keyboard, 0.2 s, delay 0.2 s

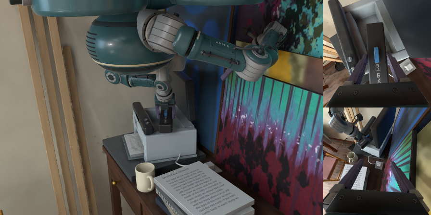R 253 337 1146, -45 75 49, 80 10 59, 80. L 4 559 1302, 3 85 52, 100 -1 -5, 55. Camera 796, -1 37 93, 100 3 0

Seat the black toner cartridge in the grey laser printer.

L> a3 f9 w36 q5 x10
